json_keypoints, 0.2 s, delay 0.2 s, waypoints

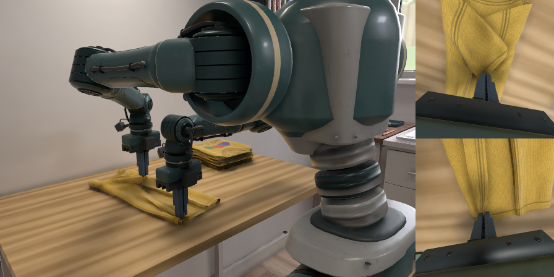R 305 131 826, 0 0 -100, 12 -99 0, 3. L 552 93 858, 1 1 -100, 11 -99 -1, 2. Base. Camera -305 561 1186, 74 -63 -23, -65 -76 -2
{"right": {"points": [305.2, 131.5, 945.7, 304.0, 142.9, 825.7, 306.7, 120.0, 825.7]}, "left": {"points": [550.6, 91.8, 978.2, 552.8, 82.1, 858.2, 550.4, 103.5, 858.3]}, "base": [0.0, 0.0, 0.000]}

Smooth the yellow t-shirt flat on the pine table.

{"right": {"points": [305.8, 130.8, 945.6, 303.6, 143.9, 825.6, 306.8, 118.8, 825.5]}, "left": {"points": [547.1, 100.1, 978.2, 548.4, 89.3, 858.1, 547.9, 112.8, 858.3]}, "base": [-0.4, 0.0, 0.000]}
